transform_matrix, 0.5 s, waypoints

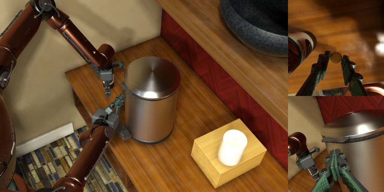R 527 428 327, 16 97 -17, 99 -16 0, 0. L 375 671 60, 0 0 -100, 35 -94 0, 30. Camera 836 -568 1582, -13 63 -76, 97 24 3
right matrix: 0.024 0.988 0.155 0.527 0.171 -0.157 0.973 0.428 0.985 0.003 -0.172 0.327; gripper: 0.000
left matrix: 0.935 0.354 0.002 0.375 0.354 -0.935 0.002 0.671 0.003 -0.001 -1.000 0.060; gripper: 0.030

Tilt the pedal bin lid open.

right matrix: 0.024 0.987 0.156 0.546 0.170 -0.158 0.973 0.446 0.985 0.003 -0.172 0.402
left matrix: 0.938 0.328 0.110 0.397 0.331 -0.943 -0.016 0.655 0.099 0.051 -0.994 0.191; gripper: 0.012
